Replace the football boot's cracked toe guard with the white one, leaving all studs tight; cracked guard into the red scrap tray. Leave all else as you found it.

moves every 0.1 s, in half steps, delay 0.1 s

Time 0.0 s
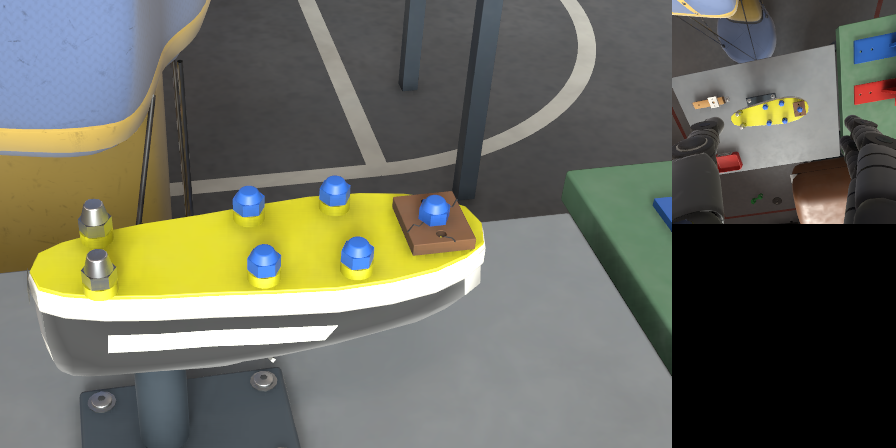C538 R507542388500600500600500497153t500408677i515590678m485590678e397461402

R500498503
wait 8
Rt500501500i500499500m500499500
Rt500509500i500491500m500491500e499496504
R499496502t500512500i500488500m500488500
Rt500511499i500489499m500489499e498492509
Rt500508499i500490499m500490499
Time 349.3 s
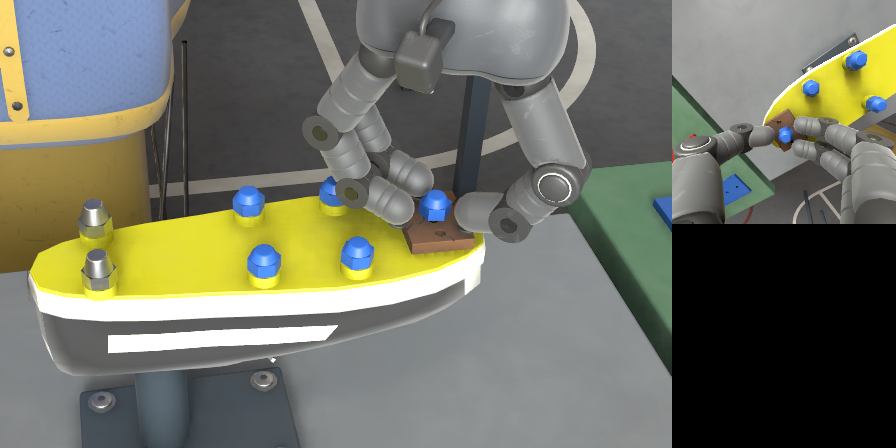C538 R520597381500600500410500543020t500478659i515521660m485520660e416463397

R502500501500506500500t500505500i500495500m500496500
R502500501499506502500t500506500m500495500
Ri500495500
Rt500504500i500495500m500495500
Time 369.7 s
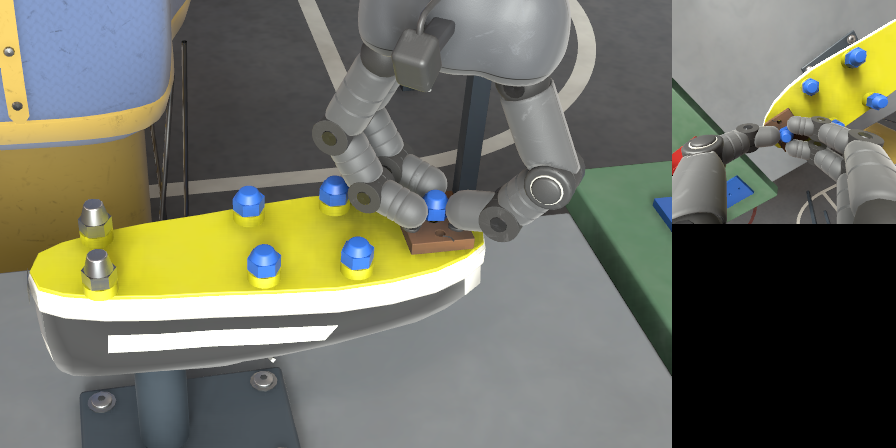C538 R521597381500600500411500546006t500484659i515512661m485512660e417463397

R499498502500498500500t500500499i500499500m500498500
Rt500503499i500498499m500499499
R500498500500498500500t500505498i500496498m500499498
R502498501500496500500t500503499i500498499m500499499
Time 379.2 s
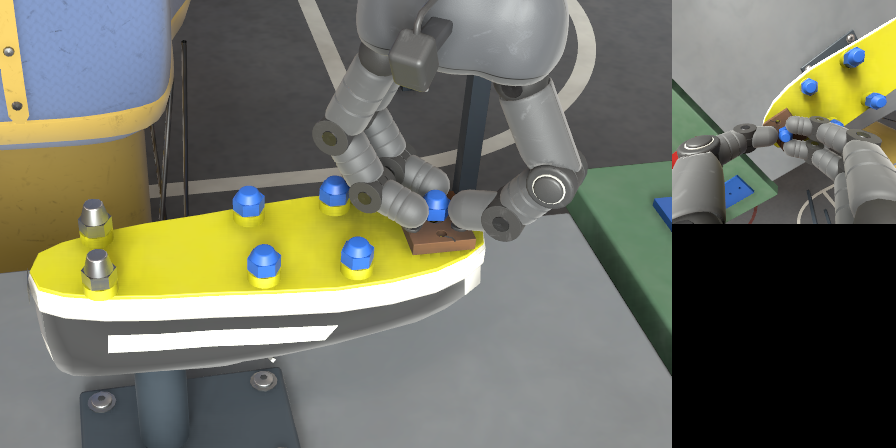C538 R520597381500600500411500546007t500481658i515512660m485510661e416464396

R502498501500496500500t500505498i500496498m500498498
R500498503499494502500i500496498m500497498
Rt500502499i500499499m500499499
Rt500497500i500505500m500505500
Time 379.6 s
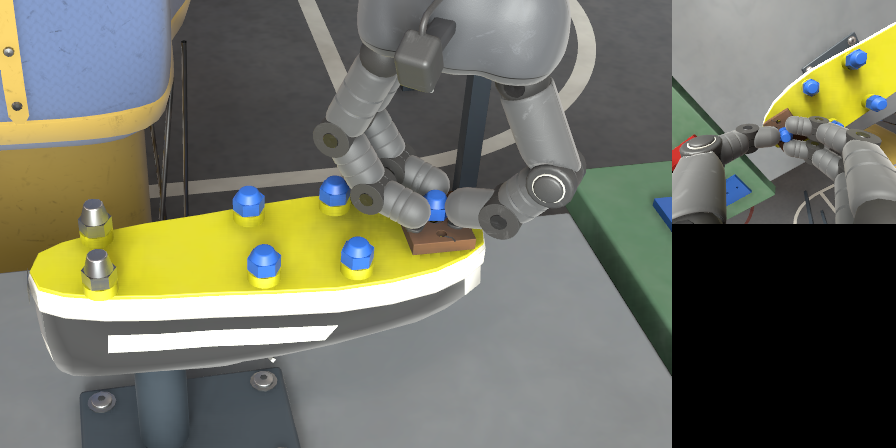C538 R520597381500600500410500543004t500484658i515511660m485510660e417464396

Rt500494501i500509500m500510500
Rt500494501i500509500m500510500
hold
Rm500502500
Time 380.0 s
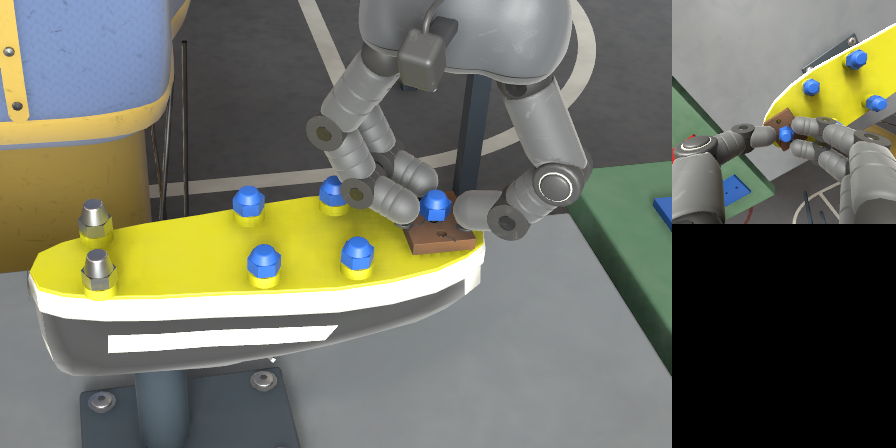C538 R521597381500600500410500543018t500479658i515519660m485519660e417463397

hold
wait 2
R500498500500504500500
R500498500500506500500t500506500i500496500m500496500
Ri500495500m500495500
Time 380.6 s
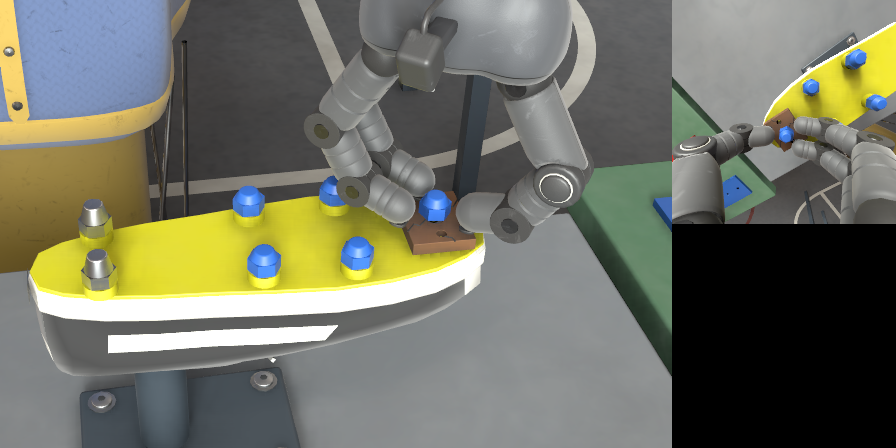C538 R521597381500600500411500545021t500478659i515521660m485520660e417464397

R499498502500502500500t500506500i500495500m500495500
Rt500504500i500495500m500495500
Rt500503500i500495500m500495500
R500498503t500498500i500495500m500495500
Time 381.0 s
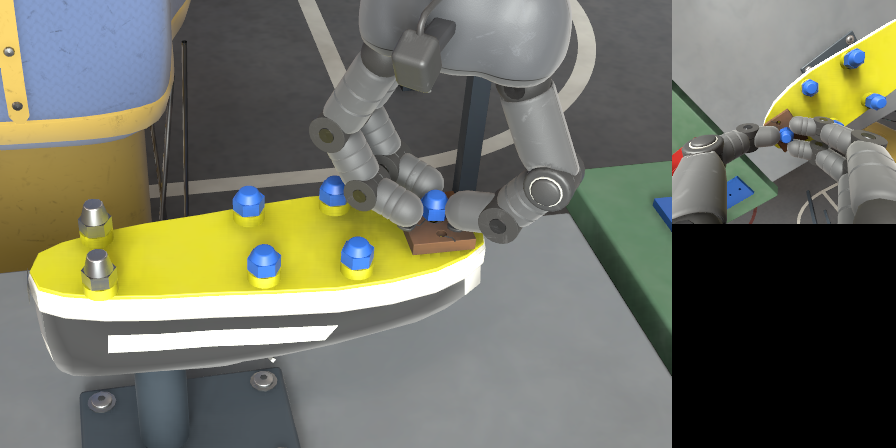C538 R521597380500600500411500546008t500484659i515515660m485514660e417464396

Ri500495500m500495500
Ri500495500m500494500
R502498501500498500500t500501499i500500499m500499499
R502500501500496500500t500503499i500499499m500499498
R502500501500496500500t500505498i500498498m500497497
